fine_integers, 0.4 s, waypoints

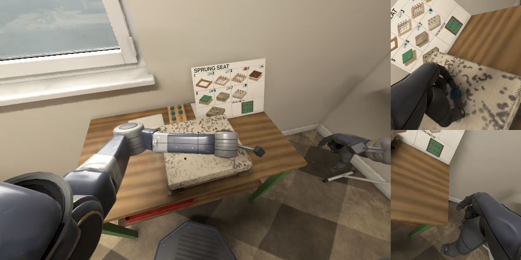R 448 -392 165, 0 1 -100, 100 7 0, 54, tips 15 0 124, 15 94 125, 6 44 75, -10 41 66, -21 39 59. L 464 -50 83, 4 0 -100, -99 10 -4, 10, tips 17 -29 107, 18 -64 108, 6 -44 66, -10 -42 59, -21 -40 53. Base. Head 11 50. Camera 109 13 611, 63 13 -77, 19 -98 0
44761,-39220,16466,-21398,-22941,-46,5445,1474,-47,12423,1491,9443,12512,615,4354,7452,-954,4065,6602,-2133,3937,5939,46439,-5024,8302,-20896,23013,-471,1005,1700,-2879,10679,1789,-6397,10792,640,-4372,6591,-1002,-4184,5861,-2139,-4035,5317,0,0,0,1959,8700

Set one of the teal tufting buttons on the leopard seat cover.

44755,-39217,16470,-21398,-22942,-53,5435,1469,-47,12422,1494,9461,12510,617,4355,7463,-958,4045,6540,-2093,3939,5859,46404,-5046,8088,-20892,23014,-471,767,1692,-2983,10572,1791,-6199,10739,640,-4371,6646,-1014,-4183,5856,-2100,-4036,5329,-19,0,-3,1952,8701
